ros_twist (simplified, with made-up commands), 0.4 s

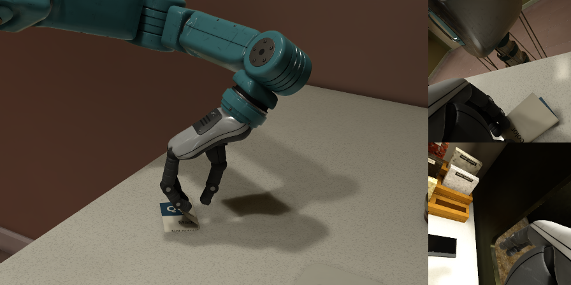R 483 52 214, 0 0 -100, 100 0 0, 96, tips 15 -12 123, 21 106 124, 4 106 125. L 182 490 47, 0 0 -100, 11 99 0, 15, tips 15 -32 124, 21 -62 125, 4 -62 125. Camera 855 221 470, -83 36 -42, 39 92 3

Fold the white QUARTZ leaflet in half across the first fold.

right_twist: {linear: {x: 0.000, y: 0.000, z: 0.000}, angular: {x: 0.00, y: 0.00, z: 0.00}}
right_gripper: {position: 0.096}
right_thumb: {thumb_x: 0.000, thumb_y: 0.000, thumb_z: 0.000}
right_index: {index_x: 0.000, index_y: 0.000, index_z: 0.000}
right_middle: {middle_x: 0.000, middle_y: 0.000, middle_z: 0.000}
left_twist: {linear: {x: -0.003, y: -0.032, z: -0.049}, angular: {x: 0.00, y: 0.00, z: -0.04}}
left_gripper: {position: 0.015}
left_thumb: {thumb_x: 0.000, thumb_y: 0.000, thumb_z: 0.000}
left_index: {index_x: 0.000, index_y: 0.000, index_z: 0.000}
left_middle: {middle_x: 0.000, middle_y: 0.000, middle_z: 0.000}
